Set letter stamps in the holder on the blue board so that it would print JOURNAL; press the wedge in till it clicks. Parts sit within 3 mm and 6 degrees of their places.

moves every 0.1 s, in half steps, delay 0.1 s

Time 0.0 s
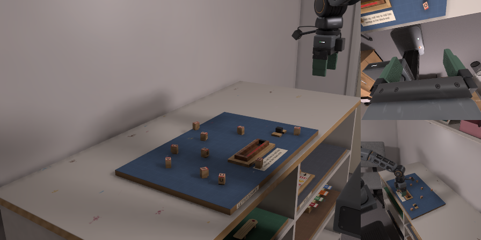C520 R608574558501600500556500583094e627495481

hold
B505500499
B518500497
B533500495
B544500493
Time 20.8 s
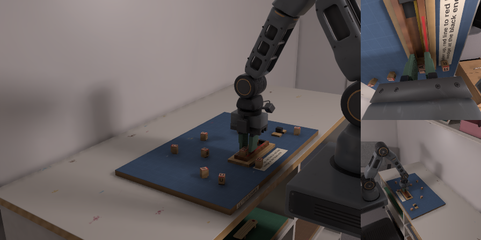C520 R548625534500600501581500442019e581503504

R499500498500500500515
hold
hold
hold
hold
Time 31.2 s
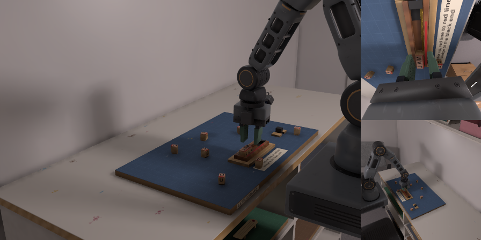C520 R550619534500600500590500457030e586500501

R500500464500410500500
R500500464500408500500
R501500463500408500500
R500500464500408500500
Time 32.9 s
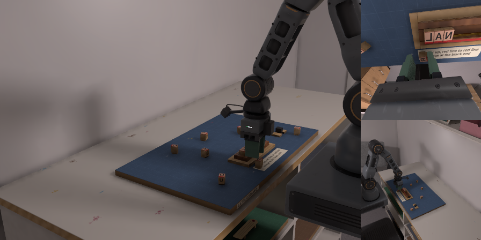C520 R550622517500600500550500586030e585499495

R503512501
R503512501500502500500
R500510500
R500510500
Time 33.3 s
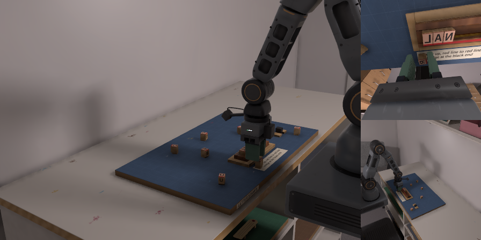C520 R551625518500600500552500585030e583500496

R500512500
R500512500
R500510500
R500508500
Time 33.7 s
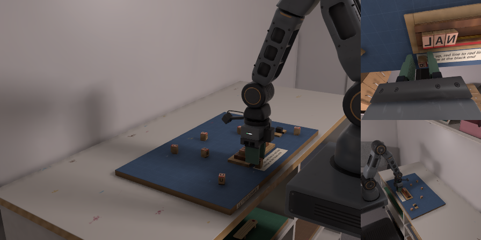C520 R551627518500600500553500585030e581501498

hold
R500502500
hold
hold
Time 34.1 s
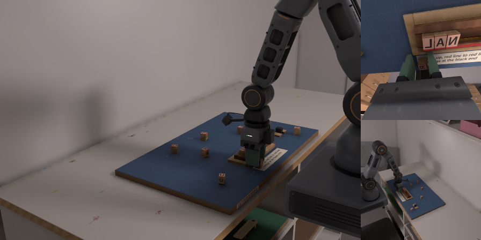C520 R551628518500600500552500585030e580502498

R500500500500500500470
hold
hold
hold
hold
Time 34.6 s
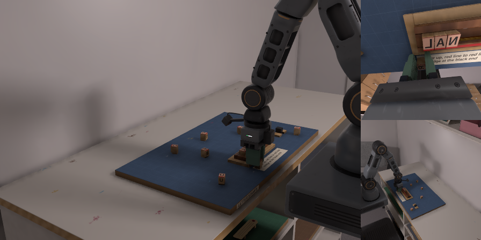C520 R551628518500600500552500585020e580502498

R500494500
R500486500
R500474500
R500462500
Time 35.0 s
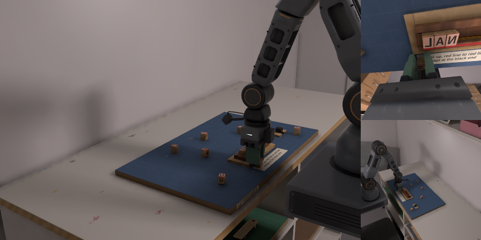C520 R550627518500600500552500585019e581501497

R500458504500510500500
R501464511500524500500
R501476524500546500500
R503490537500572500500
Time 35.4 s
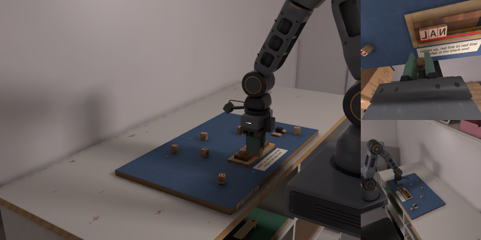C520 R551619519500600500560500580019e588498493

R506498546499592498500
R505500549500598500500
R505500549500600500500
R507500548500602500500
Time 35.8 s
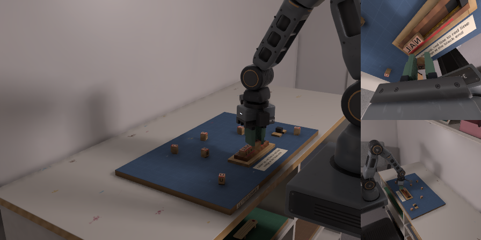C520 R552617529500600500598500520019e588499498

R506502546500596500500
R505504545500588500500
R503510532500566500500
R503516519500540500500
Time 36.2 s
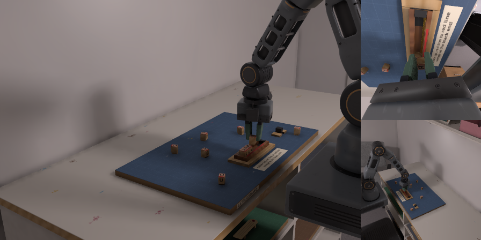C520 R553618538500600500591500458019e588500502

R502516508500518500500
R499512503
hold
hold
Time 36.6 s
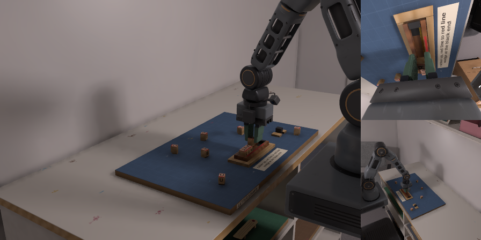C520 R553621541500600499581500441019e586502505

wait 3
R500502500
R501504497
R499508494
R498510496
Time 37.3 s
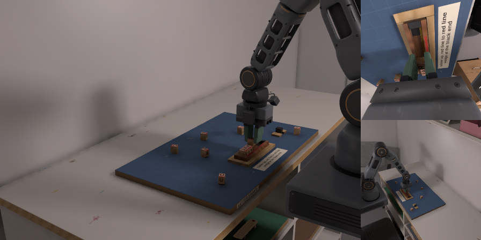C520 R553622541500600500581500442019e585502505

R499512498
R500510500
R500508500
R500510500
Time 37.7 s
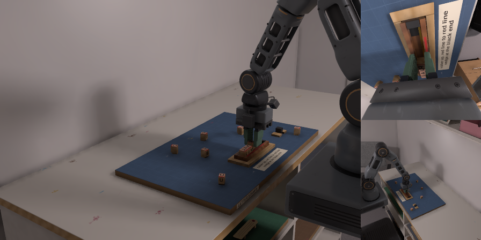C520 R553624540500600500581500442019e584503506

R500510500
R498508496
R495506496
hold
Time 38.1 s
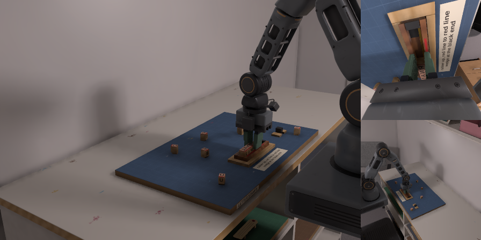C520 R553626539500600500581500442019e583504508

hold
R500500500
hold
hold
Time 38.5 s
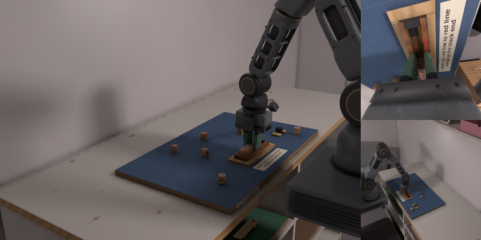C520 R552626539500600500581500442019e583504508

hold
R500500500500500500515
hold
hold
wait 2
